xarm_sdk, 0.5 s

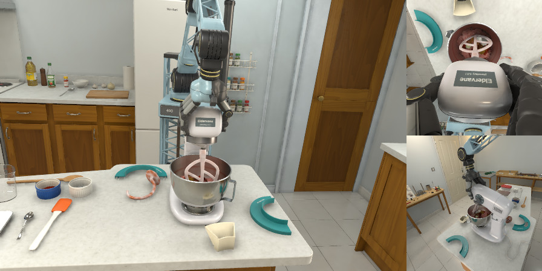R 724 185 352, -21 -5 -98, 23 -97 0, 107, tips 0 -64 176, 30 61 178, 0 65 178, -30 67 178. Camera 1677 272 675, -93 -9 -35, -12 99 6
arm.set_servo_cartesian([723.8, 184.7, 352.4, 179.8, 12.8, 13.3])
arm.set_gripper_position(595)
arm.move_thumb(0.0, -64.5, 175.7)
arm.move_index(30.3, 60.9, 178.1)
arm.move_middle(0.0, 65.4, 178.0)
arm.move_ring(-30.3, 66.6, 178.3)

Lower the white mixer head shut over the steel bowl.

arm.set_servo_cartesian([746.7, 190.1, 306.7, 179.9, 25.0, 13.5])
arm.set_gripper_position(511)
arm.move_thumb(0.0, -20.4, 170.2)
arm.move_index(30.3, 35.2, 176.1)
arm.move_middle(0.0, 38.4, 177.2)
arm.move_ring(-30.3, 41.7, 177.7)
